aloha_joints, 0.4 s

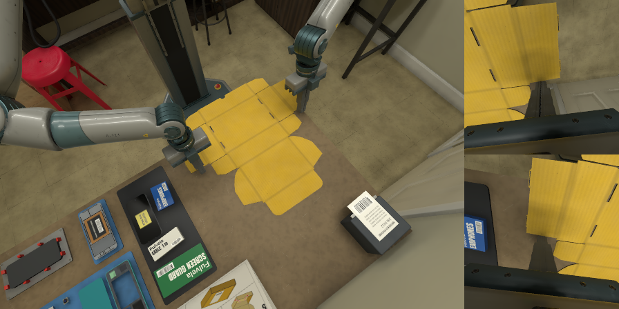R joints 64 39 -97 105 51 -69 75, 575 -195 16, 21 0 -98, 0 100 0, 0. L joints 76 41 -114 105 55 -58 77, 579 236 17, 21 0 -98, 1 100 0, 1. Torso joints 804. Base. Camera 834 -189 718, -33 15 -93, 54 84 -6
[1.321, 0.722, -1.987, 1.825, 0.962, -1.017, 1.352, 0.00, 1.115, 0.688, -1.694, 1.832, 0.889, -1.212, 1.307, 0.00, 0.804, 0.000, 0.000, 0.000]

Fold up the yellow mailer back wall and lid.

[1.266, 0.665, -1.964, 2.110, 0.590, -1.266, 1.729, 0.26, 1.087, 0.761, -1.523, 1.714, 1.224, -1.076, 1.333, 0.00, 0.804, 0.000, 0.000, 0.000]
